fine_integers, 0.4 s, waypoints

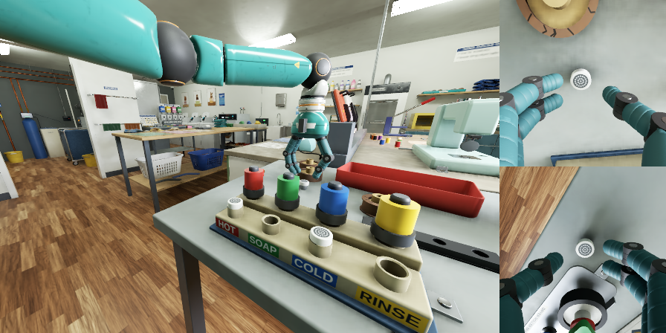R 399 -177 68, 1 0 -100, 66 75 1, 40, tips 0 -29 146, 12 28 147, -12 28 146. L 565 272 53, 0 -1 -100, 3 -100 1, 40, tips 0 29 145, 12 -28 146, -12 -28 146. Base. Camera 172 68 187, 66 70 -28, 73 -68 0
39887,-17710,6779,11054,29362,80,3979,0,-2881,14554,1151,2829,14683,-1151,2786,14629,56526,27237,5331,31296,503,-22,3976,0,2899,14513,1152,-2769,14642,-1151,-2806,14610,0,0,0

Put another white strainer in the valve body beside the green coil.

39849,-17711,6771,11053,29364,78,3994,0,-2909,14560,1151,2819,14689,-1152,2710,14616,56655,27336,2798,31293,402,1,3405,0,2599,14513,1152,-2419,14642,-1152,-2556,14610,-3,22,-1
